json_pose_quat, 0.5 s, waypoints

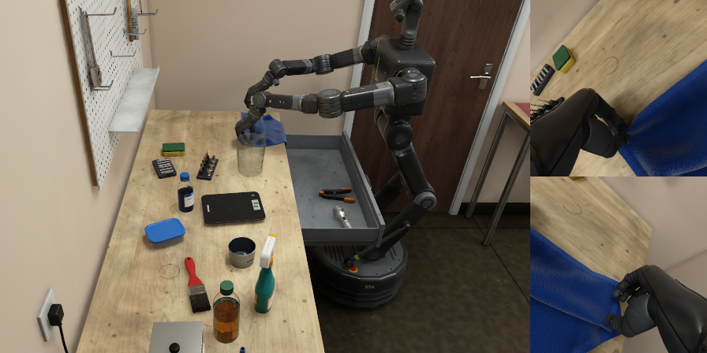R 597 -208 212, -2 0 -100, 100 3 -2, 28, tips 15 25 125, 21 68 125, 4 69 125, -13 69 122, -27 71 109. L 644 55 176, -20 0 -98, -98 6 20, 0, tips 16 -31 125, 21 -46 124, 6 -46 125, -12 -47 121, -28 -48 109. Base. Camera 723 1909 1242, -8 -82 -56, -100 6 5
{"right": {"position": [0.597, -0.208, 0.212], "rotation": [0.007, -0.695, -0.719, 0.009], "gripper": 0.028, "thumb": [0.015, 0.025, 0.125], "index": [0.021, 0.068, 0.125], "middle": [0.004, 0.069, 0.125], "ring": [-0.013, 0.069, 0.122], "little": [-0.027, 0.071, 0.109]}, "left": {"position": [0.644, 0.055, 0.176], "rotation": [0.074, 0.684, -0.723, -0.071], "gripper": 0.000, "thumb": [0.016, -0.031, 0.125], "index": [0.021, -0.046, 0.124], "middle": [0.006, -0.046, 0.125], "ring": [-0.012, -0.047, 0.121], "little": [-0.028, -0.048, 0.109]}, "base": [0.000, 0.000, 0.000]}

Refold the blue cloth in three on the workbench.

{"right": {"position": [0.592, -0.206, 0.211], "rotation": [0.004, -0.695, -0.719, 0.004], "gripper": 0.027, "thumb": [0.015, 0.024, 0.125], "index": [0.021, 0.069, 0.125], "ring": [-0.012, 0.069, 0.122], "little": [-0.028, 0.071, 0.109]}, "left": {"position": [0.645, 0.056, 0.175], "rotation": [0.075, 0.683, -0.723, -0.071], "thumb": [0.018, -0.062, 0.112], "index": [0.019, -0.032, 0.117], "middle": [0.005, -0.040, 0.121]}, "base": [0.001, -0.001, 0.000]}
